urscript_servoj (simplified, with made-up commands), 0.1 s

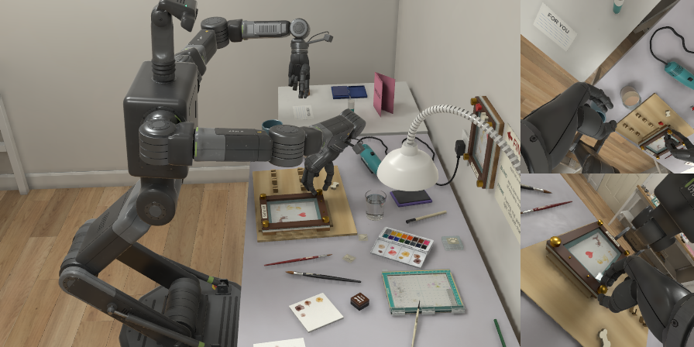R joints 89 -3 -100 50 113 -109 -144, 457 0 58, -1 1 -100, -95 -32 1, 22, tips 15 28 124, 24 65 125, 6 65 125, -10 40 66, -21 39 60. L joints 116 79 -109 87 119 -90 92, 421 402 201, -9 -88 -47, -5 -46 88, 23, tips 15 -27 124, 24 -66 125, 6 -66 125, -10 -40 66, -21 -39 59. Torso joints 232. Base. Camera 381 -1607 1117, -5 85 -53, 100 3 -5
right: servoj([1.5462, -0.0578, -1.7401, 0.8754, 1.9660, -1.8944, -2.5100])
right: rq_move(196)
right: set_thumb([0.015, 0.028, 0.124])
right: set_index([0.024, 0.065, 0.125])
right: set_middle([0.006, 0.065, 0.125])
right: set_ring([-0.010, 0.040, 0.066])
right: set_little([-0.021, 0.039, 0.060])
left: servoj([2.0247, 1.3849, -1.9024, 1.5226, 2.0701, -1.5788, 1.6000])
left: rq_move(193)
left: set_thumb([0.015, -0.027, 0.124])
left: set_index([0.024, -0.066, 0.125])
left: set_middle([0.006, -0.066, 0.125])
left: set_ring([-0.010, -0.040, 0.066])
left: set_little([-0.021, -0.039, 0.059])
set_torso([0.232])
set_base([0.000, 0.000, 0.0000])

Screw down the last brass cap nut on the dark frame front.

right: servoj([1.5493, -0.0867, -1.7671, 0.8783, 1.9040, -1.9193, -2.6337])
right: rq_move(219)
right: set_thumb([0.015, 0.032, 0.124])
right: set_index([0.024, 0.060, 0.125])
right: set_middle([0.006, 0.060, 0.125])
right: set_little([-0.021, 0.039, 0.059])
left: servoj([2.0248, 1.3837, -1.9025, 1.5233, 2.0705, -1.5780, 1.6013])
left: set_little([-0.022, -0.039, 0.059])
set_base([0.000, 0.000, -0.0001])
